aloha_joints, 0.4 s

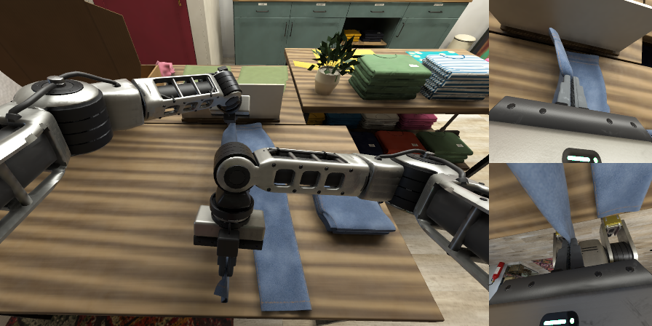R joints 60 14 -83 111 87 -92 97, 219 34 931, -42 10 -90, -5 -100 -9, 4. L joints 82 6 -101 53 57 -52 60, 676 37 944, 61 -3 -79, -5 -100 0, 4. Torso joints 470. Base. Head 0 49. Camera 118 0 1341, 66 0 -75, 0 -100 0
[1.431, 0.110, -1.755, 0.925, 1.002, -0.910, 1.041, 0.04, 1.047, 0.236, -1.444, 1.939, 1.519, -1.602, 1.700, 0.03, 0.470, 0.000, 0.000, 0.000, -0.001, 0.848]

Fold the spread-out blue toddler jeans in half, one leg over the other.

[1.456, 0.231, -1.795, 1.047, 0.985, -0.921, 1.129, 0.03, 1.056, 0.167, -1.459, 1.885, 1.525, -1.618, 1.659, 0.03, 0.471, 0.000, 0.000, -0.071, 0.001, 0.848]
